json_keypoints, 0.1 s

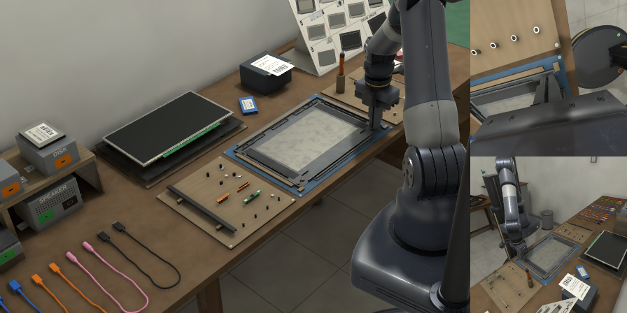R 346 -312 822, 0 0 -100, -99 15 0, 3. Camera -264 1010 1816, 51 -61 -60, -80 -60 -7
{"arm": {"points": [346.2, -312.2, 942.5, 357.6, -314.2, 822.4, 334.4, -310.6, 822.5]}}

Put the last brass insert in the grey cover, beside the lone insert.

{"arm": {"points": [346.6, -312.8, 945.0, 358.6, -314.6, 825.0, 334.3, -310.9, 825.0]}}
